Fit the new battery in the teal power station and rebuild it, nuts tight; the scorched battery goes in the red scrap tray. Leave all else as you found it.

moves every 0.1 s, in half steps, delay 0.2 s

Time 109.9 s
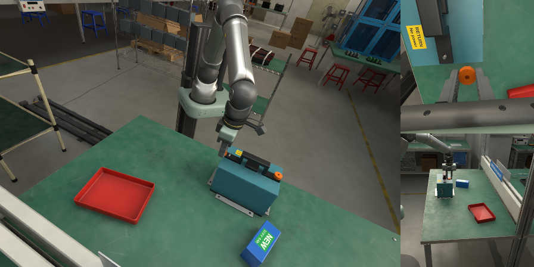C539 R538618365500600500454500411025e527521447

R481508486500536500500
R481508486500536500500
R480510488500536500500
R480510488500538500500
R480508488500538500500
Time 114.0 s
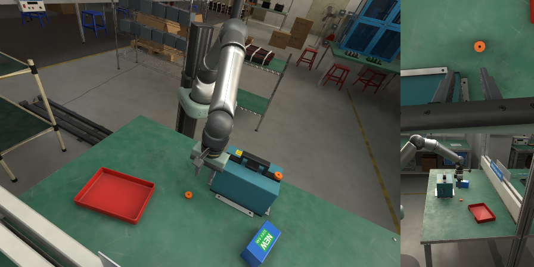C539 R526632350500600500410500544038e534535431

R587456502
R590460501
R591464503
R594468501
R596472502
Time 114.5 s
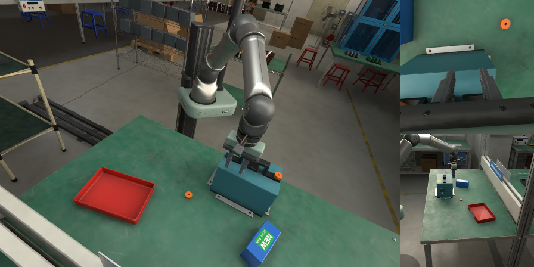C539 R550618350500600500410500544038e544531436

R596476502
R596478502
R589486502
R580494500
R553506501
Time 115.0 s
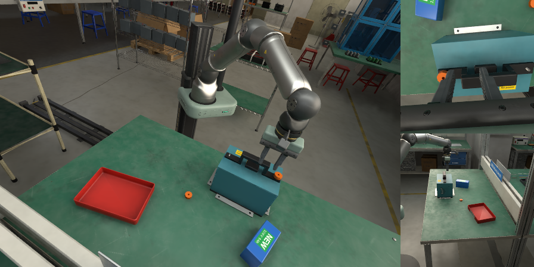C539 R579610351500600500410500544038e556535437

R526516501
R510510500
hold
hold
hold
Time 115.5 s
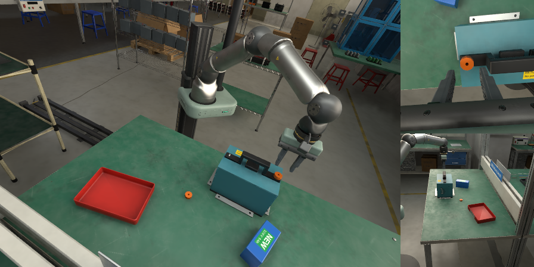C539 R589611352500600500410500544038e560538436

R498518500
R498536500
R500548500
R500550500
R500540500
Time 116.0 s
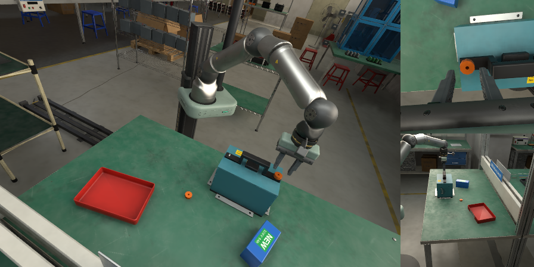C539 R589618352500600500410500544038e561539435

R498526502
R500510500
R500502500
hold
R500500500500502500462
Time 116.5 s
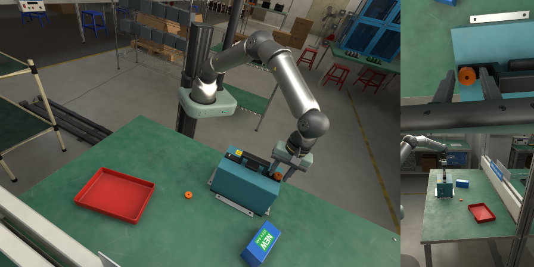C539 R589625352500600500410500544038e561541434

R500500500
hold
hold
R500500500500496500500
R500500500500478500500
R500500500500454500500
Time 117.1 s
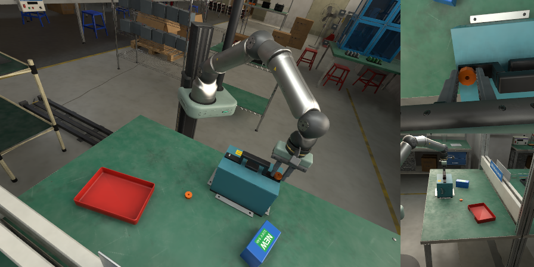C539 R589625352500600500410500544027e561541434

R500500500500426500500
R500500500500406500500
R500500500500398500500
R498500500500396500500
R498500500500398500500
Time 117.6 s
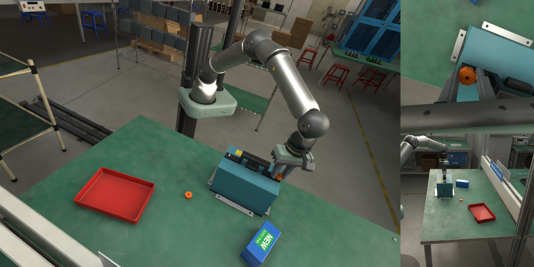C539 R589625352500600500402500482027e557540432

R498500500500398500500
R498498500500396500500
R498498500500396500500
R498498500500398500500
R498498500500398500500
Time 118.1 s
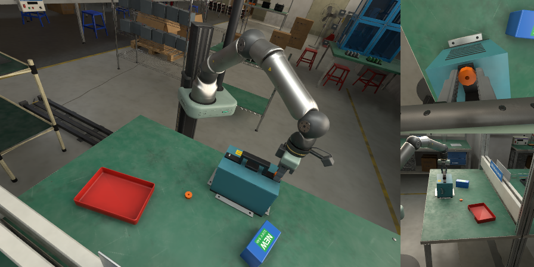C539 R589625352500600500453500412027e552540430

R498498500500396500500
R498498500500396500500
R498498500500396500500
R498498500500398500500
R498498500500398500500
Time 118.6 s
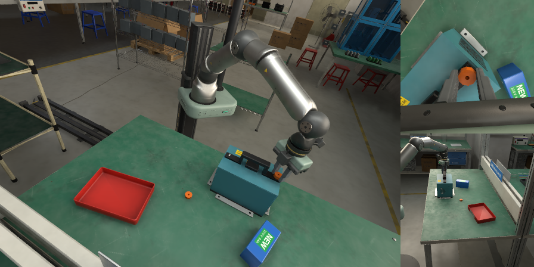C539 R589625352500600500557500418027e544542427

R498498498500396500500
R498498498500396500500
R498498498500402500500
R498498498500420500500
R498498498500442500510
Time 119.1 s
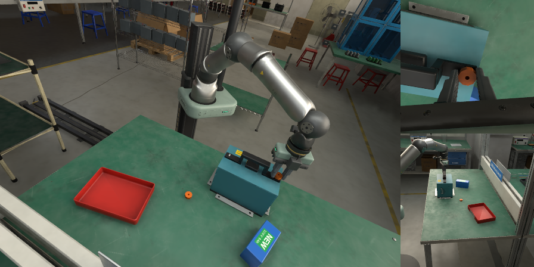C539 R589624352500600500600500494027e540544425

R498498498500470500509
R498498498500490500500
hold
hold
hold
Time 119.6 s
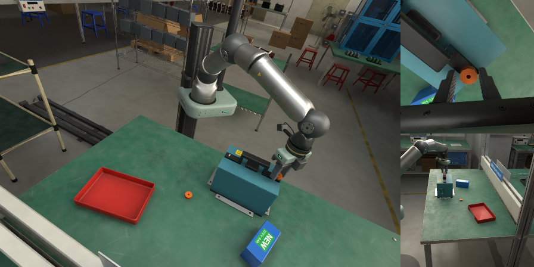C539 R589624352500600500592500539036e537545423

R502500502500524500500
R502500502500552500500
R500500500500578500500
R500500500500598500500
R500500500500606500500
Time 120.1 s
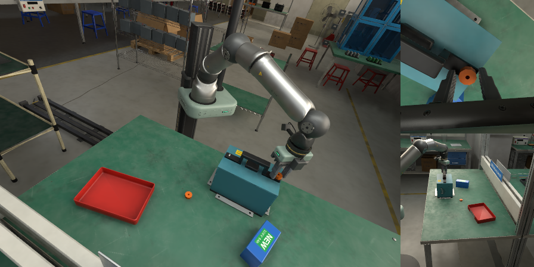C539 R589624352500600500600500504036e539544424

R500500500500606500500
R500500500500608500500
R502500500500608500500
R500500500500608500500
R500500500500608502500
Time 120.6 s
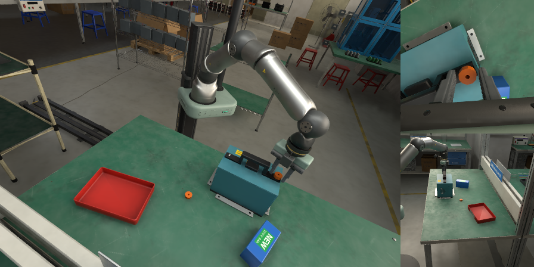C539 R589624352500600500554500416036e545541427

R500500500500608502500
R500500500500608500500
R498500500500608500500
R500500500500608500500
R502500500500608500500
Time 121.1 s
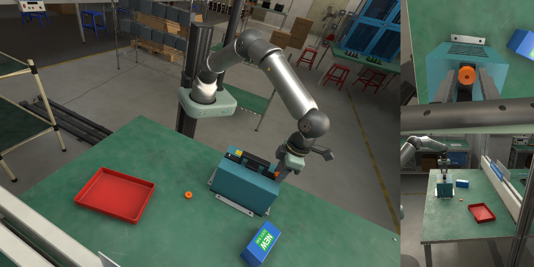C539 R589624352500600500464500407036e550540430

R500500500500608500500
R500500500500608500500
R500502500500608500500
R500502500500608500500
R500500500500608500500
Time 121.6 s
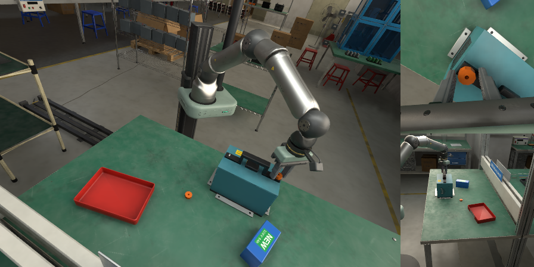C539 R589624352500600500400500495036e558540433

R500498500500608500500
R500500500500608500500
R500500500500608500500
R500500500500608500500
R500500500500608500500
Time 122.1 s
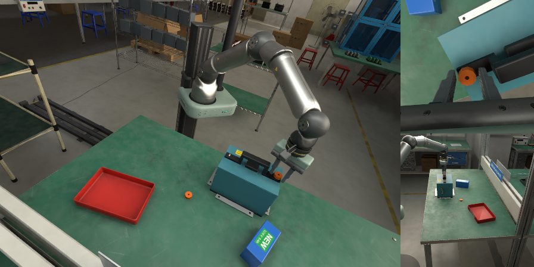C539 R589624352500600500446500584036e565541435

R500502500500608500500
R500500500500608500500
R500500500500608500500
R500500500500608500500
R502500500500604500500
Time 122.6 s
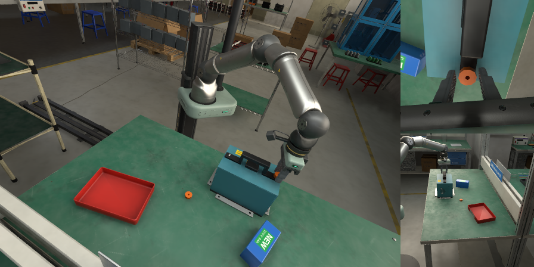C539 R589624352500600500546500589036e571543437

R500500500500584500500
R500500500500556502464
R500500500500508500500e509506504
R500502500500462500500e498500500
R500500500500426500500
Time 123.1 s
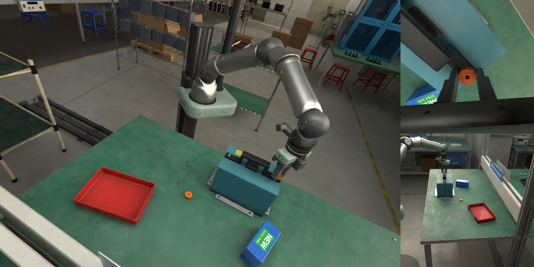C539 R589624352500600500589500546027e575546439

R500500500500402500500
R500500500500392500500
R498500500500392500500
R498500500500392500500
R500500500500392500500
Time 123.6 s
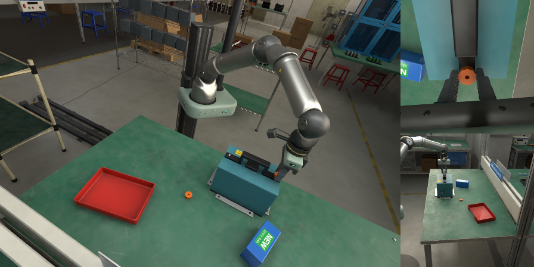C539 R589624352500600500519500598027e570543437

R500500500500392500500
R500500500500392500500
R498500500500392500500
R498500500500392500500
R498500500500392500500
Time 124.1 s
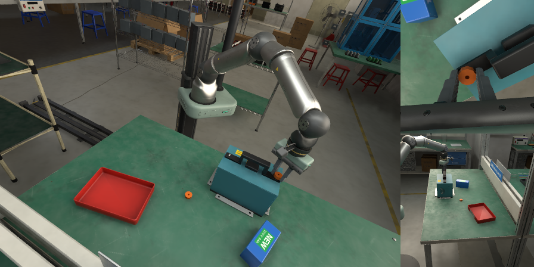C539 R589624352500600500432500573027e564541435

R500500500500392500500
R500500500500392500500
R498500500500392500500
R498500500500392500500
R498500500500392500500
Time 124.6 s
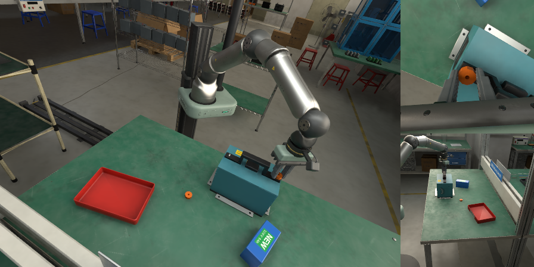C539 R589624352500600500403500477027e558540433

R500500500500392500500
R500500500500392500500
R498500500500392500500
R498500500500392500500
R498500500500392500500
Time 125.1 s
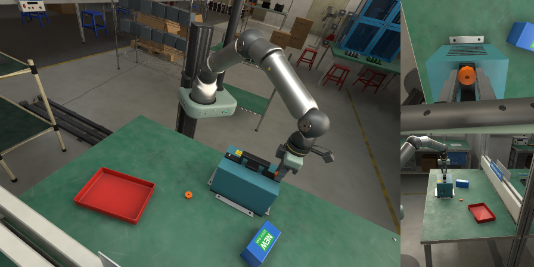C539 R589624352500600500471500404027e551540430

R498500500500392500500
R498500500500392500500
R498500500500392500500
R498500500500392500500
R498500500500392500500
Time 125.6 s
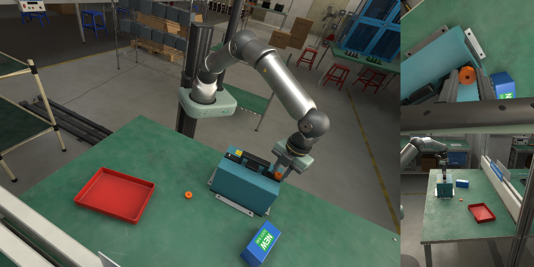C539 R589624352500600500568500427027e545541427

R498498500500392500500
R498498500500396500500
R498498500500414500500
R498498500500440500510
R498498500500468500500
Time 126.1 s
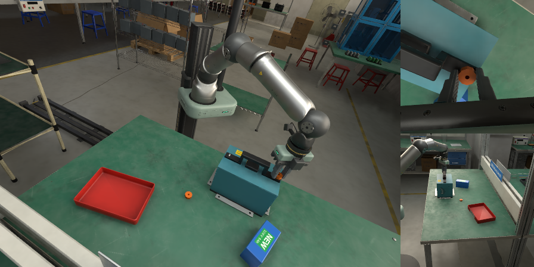C539 R589624352500600500598500519027e539544424

hold
hold
hold
hold
R502500500500524500500
R500500500500550500500
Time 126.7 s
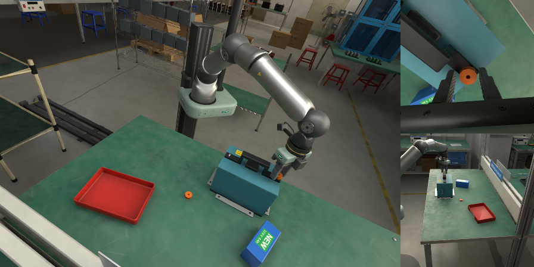C539 R589624352500600500592500539037e537545423

R500500500500576500500
R500502500500598500500
R502502500500606500500
R500500500500608500500
R500498500500608500500
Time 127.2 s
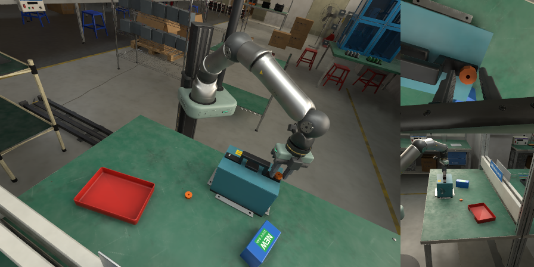C539 R589624352500600500596500474037e542543426

R500500500500608502500
R500500500500608502500
R500500500500608500500
R500500500500608500500
R500500500500608500500
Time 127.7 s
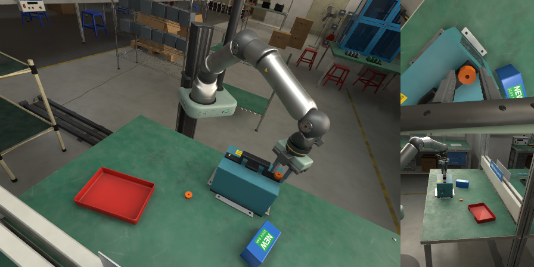C539 R589624352500600500525500403037e548541429

R502500500500608500500
R500500500500608500500
R500500500500608500500
R500500502500608500500
R500500502500608500500
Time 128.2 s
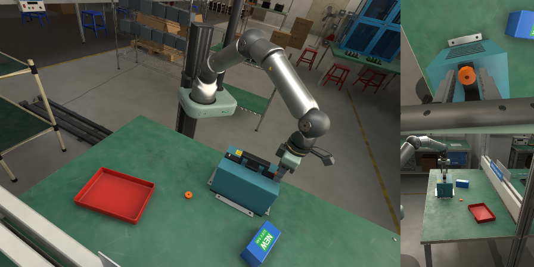C539 R589624352500600500429500430037e554540432

R500500500500608500500
R500500500500608500500
R500502500500608500500
R500502500500606500500
R500500500500608500500
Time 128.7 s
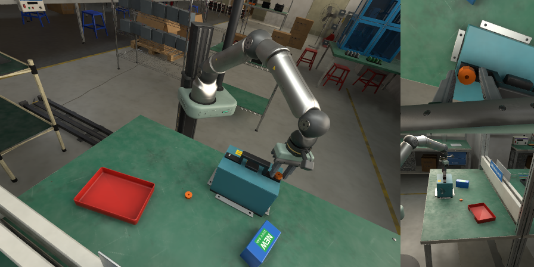C539 R589624352500600500404500527037e561540434

R500498500500608500500
R500500500500608500500
R500500500500608500500
R500500500500608500500
R500500500500608500500
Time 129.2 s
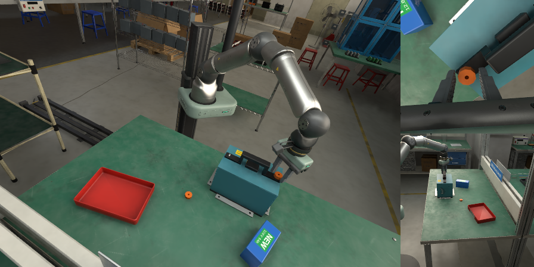C539 R589624352500600500465500594037e566542436

R500502500500608500500
R500500500500608500500
R500500500500604500500
R500500500500584500500
R500500500500556502463
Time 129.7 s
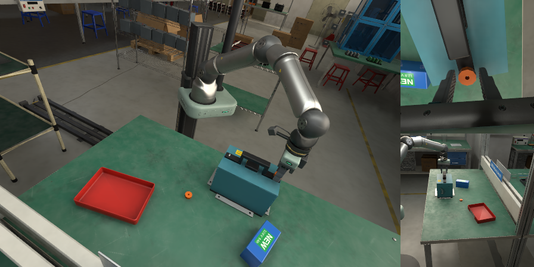C539 R589624352500600500571500571037e573545438

R500500500500508502500
R500500500500462500500
R500500500500426500500
R500500500500402500500
R500500500500392500500
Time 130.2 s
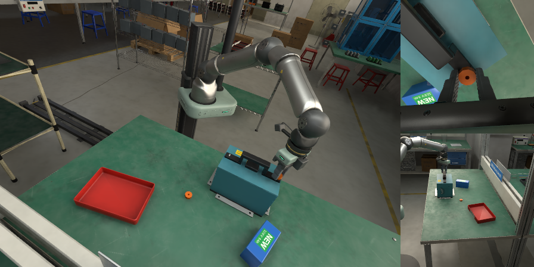C539 R589624352500600500579500562026e573544438

R500500500500392500500
R500500500500392498500
R500500500500392498500
R500500500500392500500
R500500500500392500500e485496495
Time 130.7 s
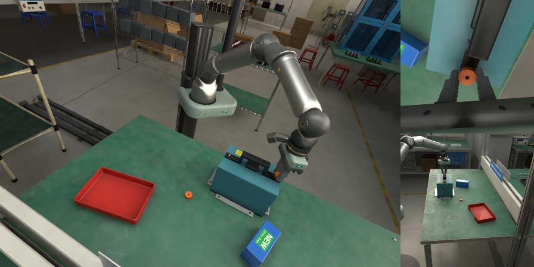C539 R589624352500600500498500600026e568542437

R500500500500392500500
R500500502500392500500
R500500502500392500500
R500500502500392500500
R500500502502392500500
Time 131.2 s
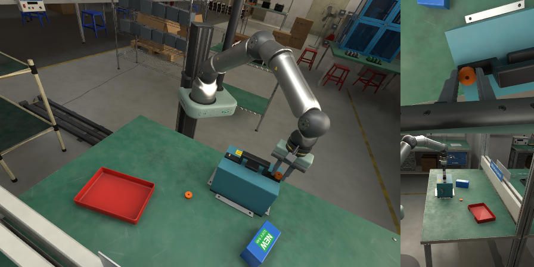C539 R589624352500600500408500539026e561540434

R500500502502392500500
R500500502500392500500
R498500502500392500500
R498500502500392500500
R498500502500392500500
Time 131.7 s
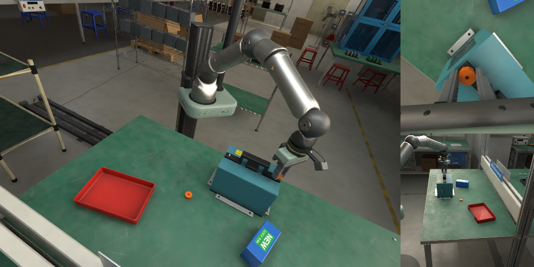C539 R589624352500600500414500449026e556540432

R498500502500392502500
R498500500500392502500
R498500500500392502500
R498500500500392500500
R498498500500392500500
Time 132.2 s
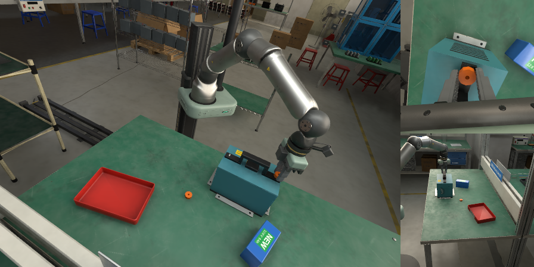C539 R589624352500600500512500401026e548541429

R498498500500392500500
R498498500500392500500
R498498500500392500500
R498498500500392500500
R498498498500396500500
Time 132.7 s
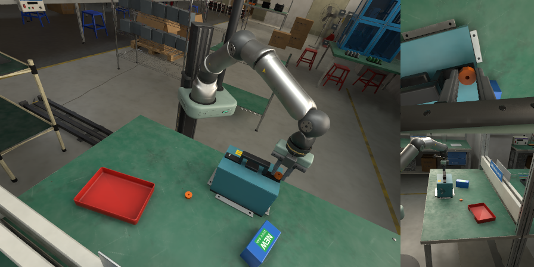C539 R589624352500600500588500452026e543542426

R498498498500414500500
R498498498498440500510
R498498498498468500500
R498498500500490500500
R502502500
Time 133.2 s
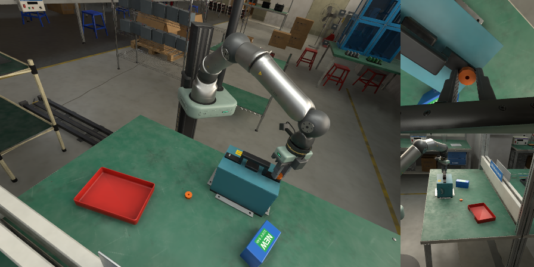C539 R589624352500600500593500537036e538544424

R502502500
hold
hold
R500500500500524500500
R500500500500550500500
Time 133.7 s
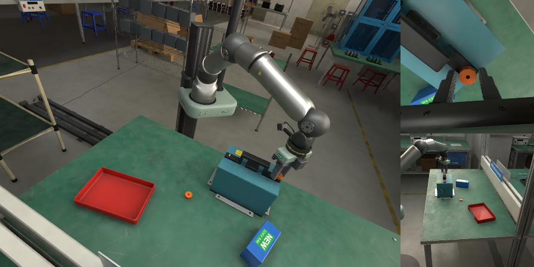C539 R589624352500600500592500539036e538544424

R502500500500576500500
R502500500500598500500
R500500500500606500500
R500500500500608500500
R500500500500608500500
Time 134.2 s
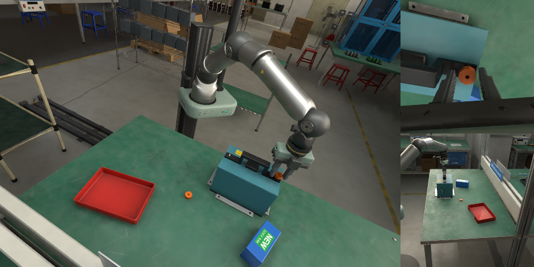C539 R589624352500600500593500464036e542542426

R500500500500608500500
R500500500500608500500
R500500500500608500500
R500500500502608500500
R500500500502608500500
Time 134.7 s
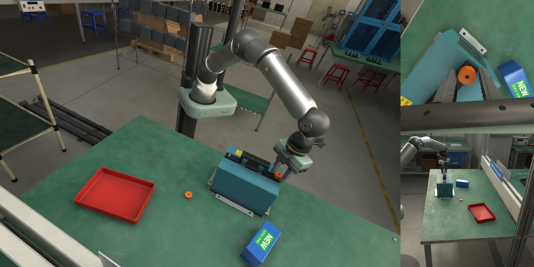C539 R589624352500600500525499403036e547541429

R500500500500608500500
R500498502500608500500
R500500502500608500500
R500502500500608500500
R500500500500608500500
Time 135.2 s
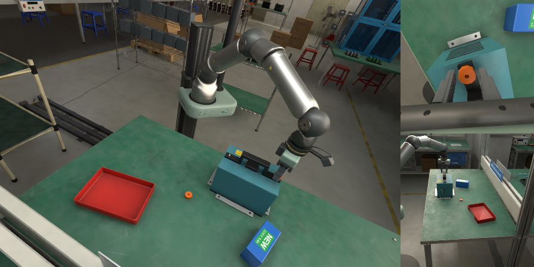C539 R589624352500600500422500438036e555540432

R500500500500608500500
R500500500500608500500
R500502500502608500500
R500502500502608500500
R500500500500608500500
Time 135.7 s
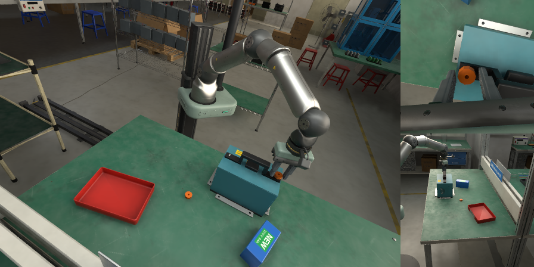C539 R589623352500600500404500526036e560540434

R500498500498608500500
R500500500500608500500
R500500500500608500500
R500500500500608500500
R500500500500608500500
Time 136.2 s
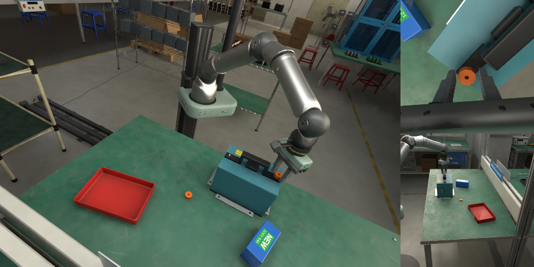C539 R589624352500600500485500599036e567542437

R500500500500608500500
R500500500500608500500
R500500500500604500500
R500502500500584500500
R500500500500556500464
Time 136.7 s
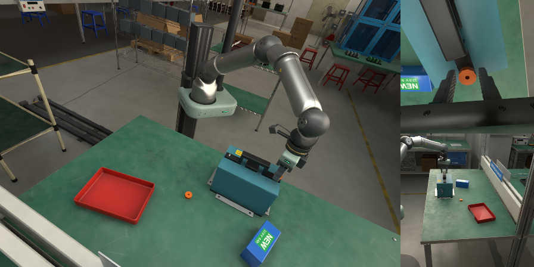C539 R589623352500600500571500571036e572544438

R500500500500508500500
R500500500500462500500
R500500500500426500500
R500500500500402500500
R500500500500392500500
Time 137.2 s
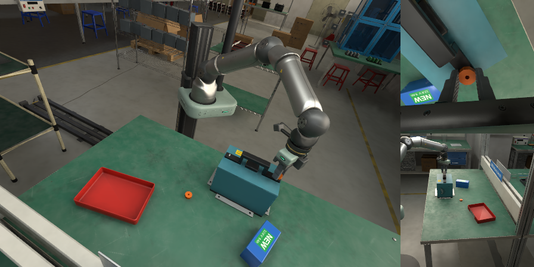C539 R589623352500600500573500569025e573544439

R500500500500392500500
R500500500500392500500
R500500500500392500500
R500500500500392500500
R500500500500392500500
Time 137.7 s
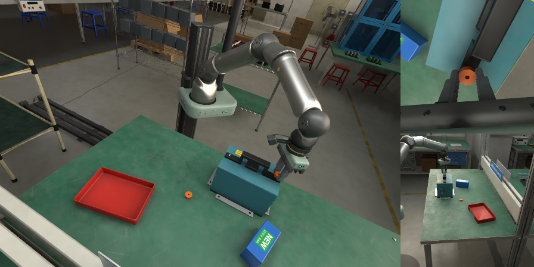C539 R589623352500600500488500599025e568542437

R500500500500392500500
R500500500500392500500
R500500500500392500500
R500500500500392500500
R500500502500392500500
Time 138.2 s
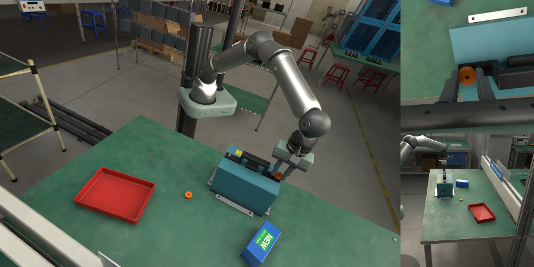C539 R589623352500600500404499529025e560541434

R500500502500392498500
R500500502500392498500
R498500500500392500500
R498500500500392500500
R498500500500392500500
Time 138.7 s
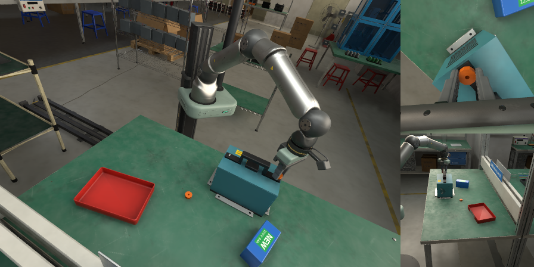C539 R589623352499600500427500432025e554540431

R498500500500392500500
R498500500500392500500
R498500500500392500500
R498498500500392500500
R498498500500392500500
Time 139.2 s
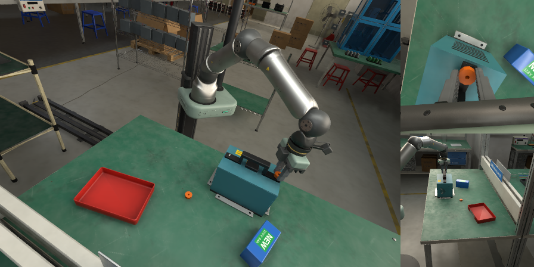C539 R589623352500600500522500403025e547541429

R498498500500392500500
R498498500500392500500
R498498500500392500500
R498498500500392500500
R498498500500396500500
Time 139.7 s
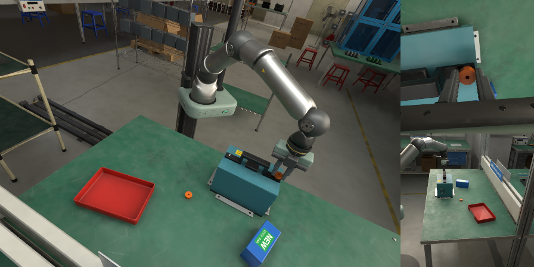C539 R589623352500600500596500471025e541542426

R498498500500414500500
R498498500500438500511
R498498500500468500500
hold
hold
